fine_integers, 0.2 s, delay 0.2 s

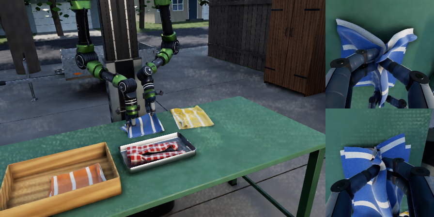R 298 -83 65, -43 0 -90, -90 -4 43, 0, tips 0 -7 143, 12 10 145, -12 9 145. L 285 48 93, -1 0 -100, 100 -1 -1, 0, tips 0 7 142, 12 -9 145, -12 -8 145. Base. Camera 1536 -370 673, -86 34 -39, 38 92 -5
29755,-8264,6525,20096,-19398,-4604,0,0,-717,14299,1152,1032,14532,-1151,886,14516,28477,4820,9286,-22212,-22095,178,0,0,677,14227,1152,-948,14524,-1151,-806,14460,0,0,0

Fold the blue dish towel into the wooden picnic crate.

29204,-8442,10367,21494,-21443,-1476,0,0,257,13868,1151,49,14134,-1151,40,14193,28829,4815,11914,-22278,-22146,44,0,0,-154,13853,1152,-76,14178,-1151,-34,14137,0,-12,-1
